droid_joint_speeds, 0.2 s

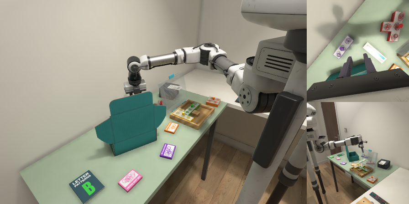R joints 25 97 -96 94 -93 82 -98, 782 191 127, 16 -4 -99, -21 -98 0, 34. Torso joints 664. Base. Camera 6 522 599, 75 -43 -50, -51 -86 -2

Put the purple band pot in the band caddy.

[-0.49, -0.17, -0.11, -0.70, -0.15, -0.27, -1.14, 0.70, 0.000, 0.000, 0.000, 0.00]
